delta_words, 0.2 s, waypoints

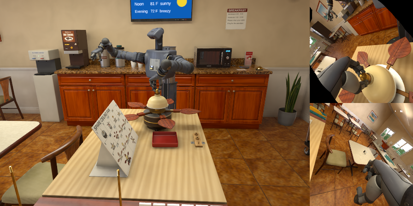R -547 263 2010, -11 99 -13, -63 -17 -76, 29, tips 16 16 107, 16 77 108, 6 44 74, -10 40 66, -22 39 59. L 10 402 1485, -1 100 0, 68 0 -74, 18, tips 20 -28 124, 23 -63 125, 6 -59 125, -10 -43 56, -22 -42 51. Base. Camera 1437, 0 32 95, 100 1 0

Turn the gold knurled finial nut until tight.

R right 1 up 1 away 1 tipaway 0 open 1t500500500i500500500m500500499r500500500l500500500 L right 2 up 1 away 2 cw 3 tipright 1 close 15t494468487i498518493m500511494r500500500l500500500 B500500500
